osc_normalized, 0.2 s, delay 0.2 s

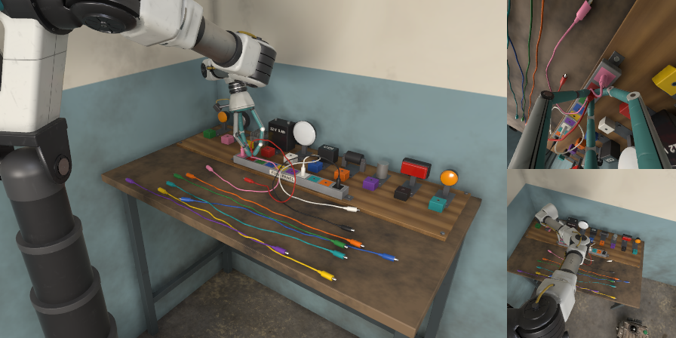R 588 -334 58, -26 -23 -94, 86 -49 -12, 6, tips 0 -9 197, 9 6 198, -8 3 198. Base. Camera -589 -516 608, 88 13 -46, 14 -99 -1

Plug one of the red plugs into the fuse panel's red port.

[0.003, -0.011, 0.010, 0.101, 0.001, 0.001, 0.78, 0.000, -0.026, 0.015, 0.029, 0.016, 0.018, -0.026, 0.014, 0.022, 0.000, 0.000, 0.000]
